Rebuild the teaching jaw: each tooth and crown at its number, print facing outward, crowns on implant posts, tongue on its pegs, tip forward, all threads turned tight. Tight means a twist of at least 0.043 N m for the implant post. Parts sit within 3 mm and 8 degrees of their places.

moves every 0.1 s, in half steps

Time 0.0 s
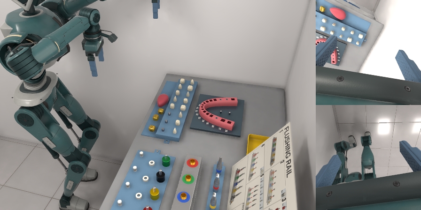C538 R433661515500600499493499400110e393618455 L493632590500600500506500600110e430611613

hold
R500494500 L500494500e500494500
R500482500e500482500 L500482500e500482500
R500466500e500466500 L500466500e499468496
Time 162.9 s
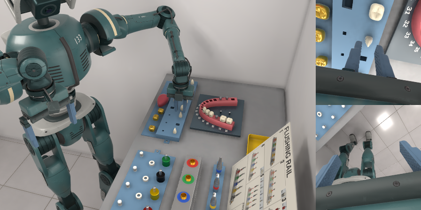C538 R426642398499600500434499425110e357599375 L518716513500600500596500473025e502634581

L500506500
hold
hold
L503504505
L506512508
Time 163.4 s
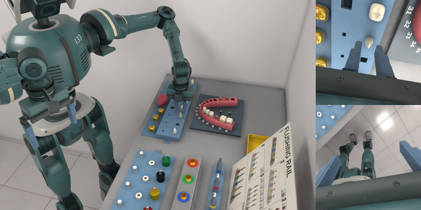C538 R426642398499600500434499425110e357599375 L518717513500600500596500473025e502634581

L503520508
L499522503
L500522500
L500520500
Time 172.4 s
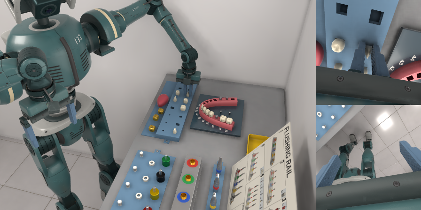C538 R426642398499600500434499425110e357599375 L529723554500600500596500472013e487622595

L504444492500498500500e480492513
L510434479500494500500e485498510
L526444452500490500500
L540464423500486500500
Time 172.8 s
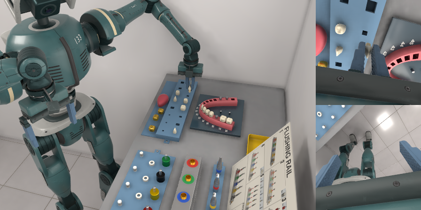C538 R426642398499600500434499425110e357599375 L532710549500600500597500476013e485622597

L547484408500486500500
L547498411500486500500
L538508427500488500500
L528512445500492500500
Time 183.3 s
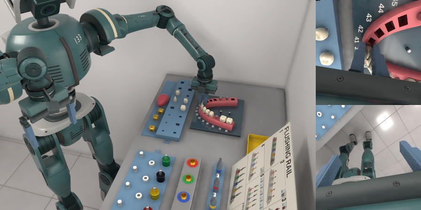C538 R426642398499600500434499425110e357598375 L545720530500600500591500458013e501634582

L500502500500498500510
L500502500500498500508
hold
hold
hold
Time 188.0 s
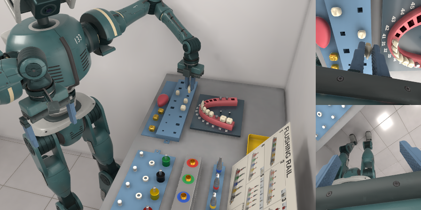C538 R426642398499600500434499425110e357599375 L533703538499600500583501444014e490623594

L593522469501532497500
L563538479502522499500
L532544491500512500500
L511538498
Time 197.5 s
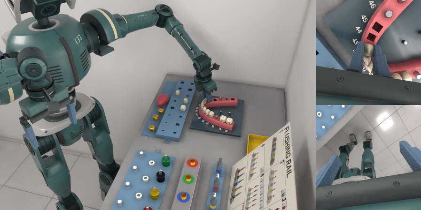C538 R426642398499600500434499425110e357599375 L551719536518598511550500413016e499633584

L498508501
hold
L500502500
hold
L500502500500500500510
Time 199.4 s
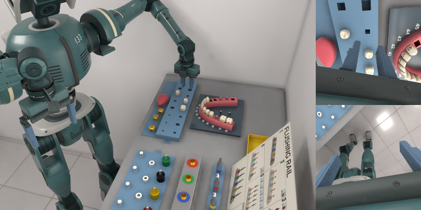C538 R426642398499600500434499425110e357599375 L525710551504600505588499453030e482618599

L440532536490460507500
L466536521493476504500
L484532508497486502500
L497520502
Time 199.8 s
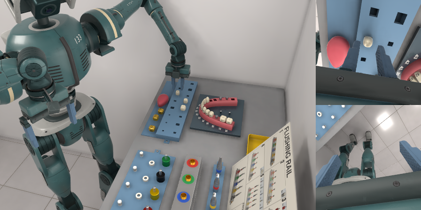C538 R426642398499600500434499425110e357599375 L516717556500600500596500473030e478615600

hold
hold
hold
L501504502
L501512504
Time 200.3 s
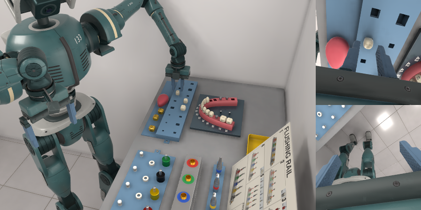C538 R426642398499600500434499425110e357599375 L517718556500600500596500473030e478615600

L501518504
L500520500
L499520498
L500518500
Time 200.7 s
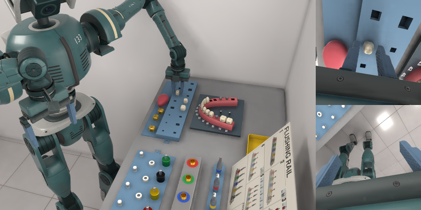C538 R426642398499600500434499425110e357599375 L517721557500600500596500473030e480617599

L501512502
L500508500
hold
hold
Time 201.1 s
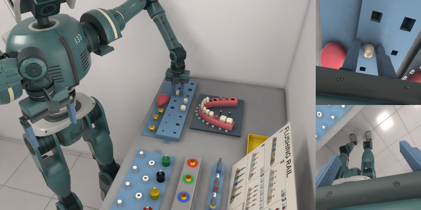C538 R426642398499600500434499425110e357599375 L517724557500600500596500473030e482617598

hold
L500500500500500500469
hold
hold
hold
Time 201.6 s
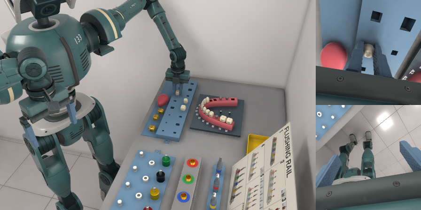C538 R426642398499600500434499425110e357599375 L517724557500600500596500473018e482617598

hold
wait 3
L500482500
L502462499500502500500
L509436496500512500500
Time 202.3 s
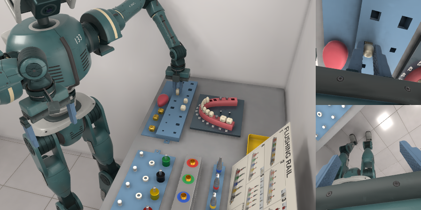C538 R426642398499600500434499425110e357599375 L517720557500600500596500472018e480616599

L522420490500526500500e469488516
L553426474500546500500
L582446457500562500500
L601470450501574502500
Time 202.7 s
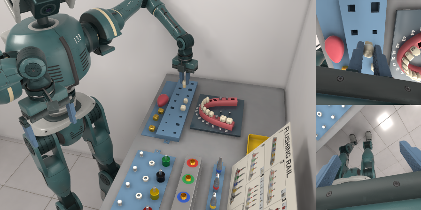C538 R425642398499600500434499425110e357598375 L525706553501600500586500449018e480617599

L606488446501578502500
L604498447500572500500
L598506452499564498500
L574524463499548498500
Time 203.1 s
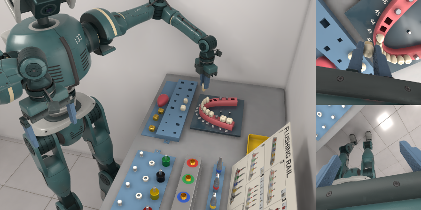C538 R426642398499600500434499425110e357598375 L549704541499600500543500410018e496628588

L549542477501530497500
L523544492501516497500
L506534498
L500518500
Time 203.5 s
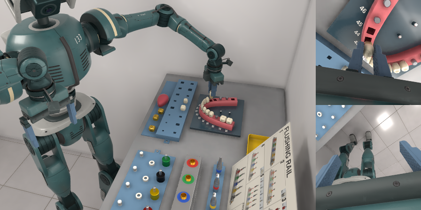C538 R426642398499600500434499425110e357598375 L556712537500600500529500404018e501633582

hold
hold
hold
L501502502
L501506502
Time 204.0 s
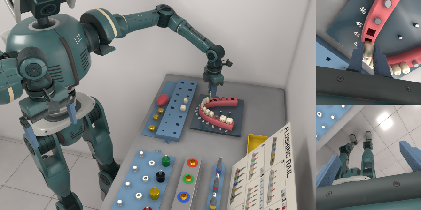C538 R426642398499600500434499425110e357598375 L556713538500600500529500404018e501633582

L500510500
L500510500
L500512500
L500512500
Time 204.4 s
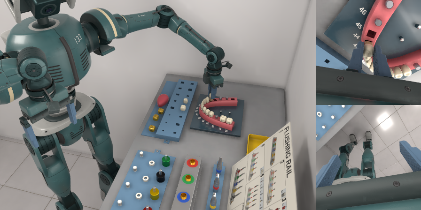C538 R426642398499600500434499425110e357598375 L556715538500600500529500404018e501633582

L500512500
L500512500
L500512500
L500510500
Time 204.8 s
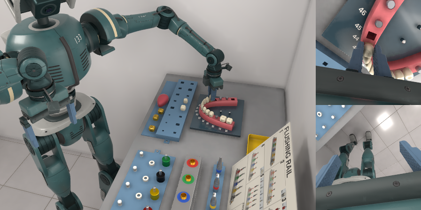C538 R426642398499600500434499425110e357598375 L556718538500600500529500404018e501634581

L500510500
L500512500
L500510500
hold
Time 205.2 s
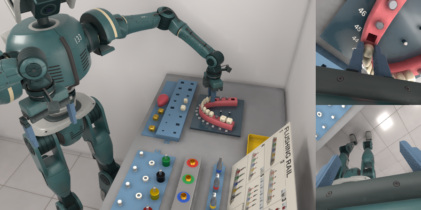C538 R426642398499600500434499425110e357598375 L556720538500600500529500404018e502635581

L500502500
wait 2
L500502500500500500510
L500502500500500500508
hold
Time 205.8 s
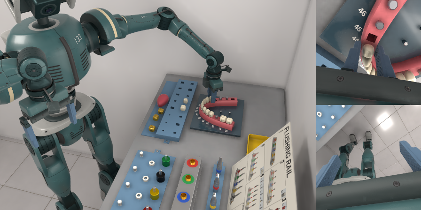C538 R426642398499600500434499425110e357598375 L556720538500600500529500404028e502635581

hold
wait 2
L500482500
L496464501500498500500
L479448502500482500503
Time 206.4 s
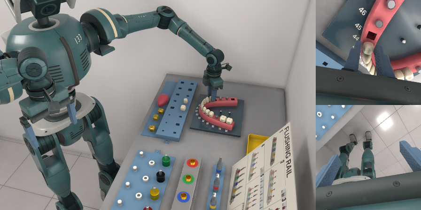C538 R426642398499600500434499425110e357598375 L556718538500600500529500404026e501634582

L456446503500462500506
L431464505500442500500
L415488506500426500500
L412506506499420503500
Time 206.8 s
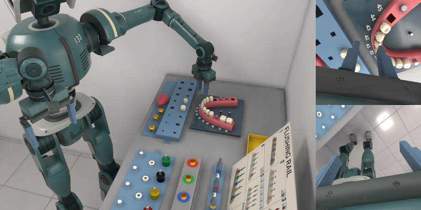C538 R426642398499600500434499425110e357598375 L542709539501600500564500424032e494627590

L420512506498422501500
L431524505498434501500e477488520
L445534503498446501500
L469536501500464500500
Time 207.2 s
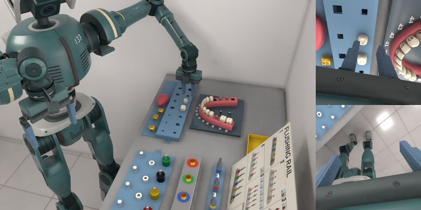C538 R426642398499600500434499425110e357599375 L527714539501600499593499463032e489623594

L487530502501478502500
L496518501
hold
L500500500500500500500
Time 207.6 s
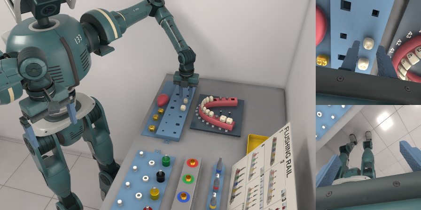C538 R426642398499600500434499425110e357599375 L525718540500600500596500473032e490624593

hold
hold
L500504500
L501510502
L501518502
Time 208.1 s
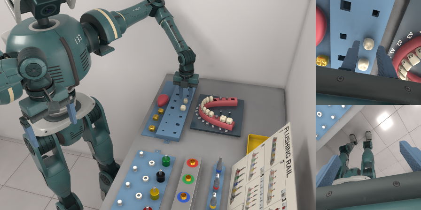C538 R426642398499600500434499425110e357599375 L525719540500600500596500473032e490624593

L501520502
L499518503
L498516501
L500512500
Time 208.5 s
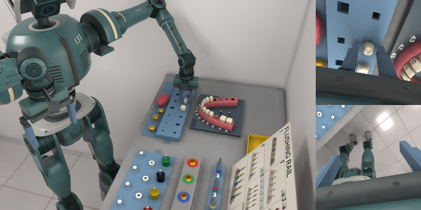C538 R426642398499600500434499425110e357599375 L525722540500600500596500473032e491625592

L502508499
hold
L500500500
L500498500500500500468
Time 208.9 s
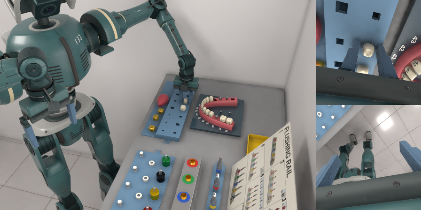C538 R426642398499600500434499425110e357599375 L525724540500600500596500473032e492626592

hold
L500500500
hold
hold
hold
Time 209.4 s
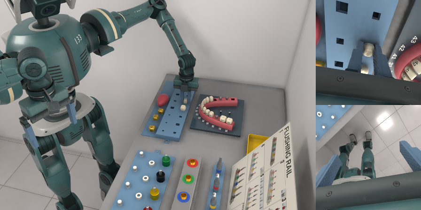C538 R426642398499600500434499425110e357599375 L525723540500600500596500473019e492626592

L500484500
L501464502500502500500
L507436500500516500500
L518420498500532500500
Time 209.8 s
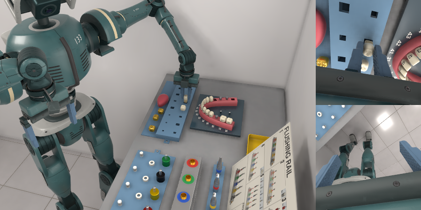C538 R426642398499600500434499425110e357599375 L526716540500600500595500468019e489623594

L545426496500554500500
L572444496500572500500
L586470496500582500500
L592488497500582500500
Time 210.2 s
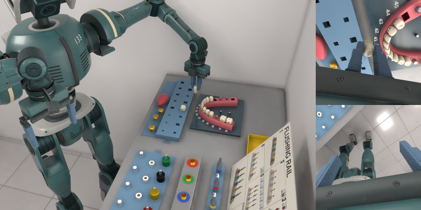C538 R426642398499600500434499425110e357599375 L537704540500600500574500433019e491625592

L593498496502580499500
L590506495502574499500
L573526497502556499500
L548542499501538497500
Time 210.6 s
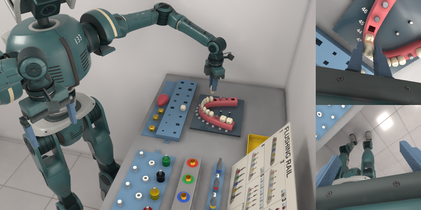C538 R426642398499600500434499425110e357599375 L558705539499600500524500403019e500632583

L523542502501520497500
L507532500
L500518500
L500506500500500500500
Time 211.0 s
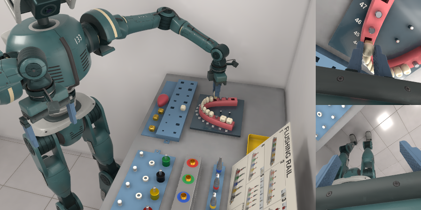C538 R426642398499600500434499425110e357599375 L561712539500600500516500401019e502635580

L500500500
hold
hold
L500504500
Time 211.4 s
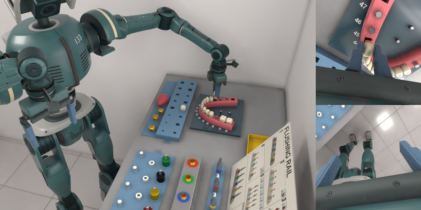C538 R426642398499600500434499425110e357599375 L561712539500600500515500401019e502635580

L498508501500502500500
L498510501
L500510500
L500512500
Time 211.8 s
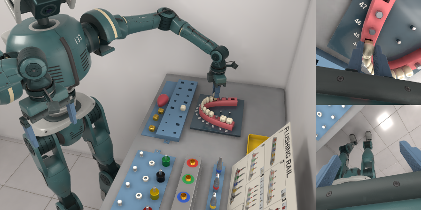C538 R426642398499600500434499425110e357599375 L561714539500600500515500401019e502636580

L500512500
L501512502
L501512502
L500510500
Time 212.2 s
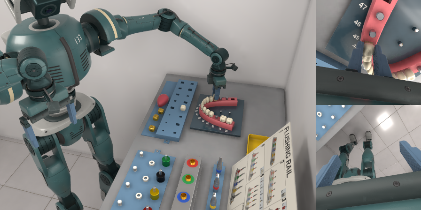C538 R426642398499600500434499425110e357599375 L561717539500600500515500401019e503636579

L500510500
L500512500
L500512500
L500508500
